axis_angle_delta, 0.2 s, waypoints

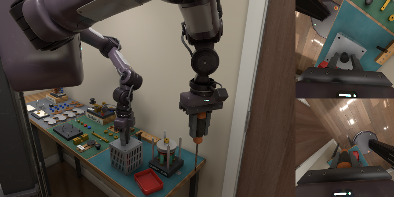R 431 -250 334, 0 0 -100, -100 -1 0, 29. L 288 96 136, 0 0 -100, 60 80 0, 42. Base. Camera 116 -721 647, 30 88 -36, 94 -33 -1

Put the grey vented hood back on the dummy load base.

right position: 0.0 0.0 0.0; gripper: 0.0
left position: 0.0 0.0 0.0; rotation: 0.47 0.88 -0.01 0.1; gripper: 0.2
base: 0.0 0.0 0.0
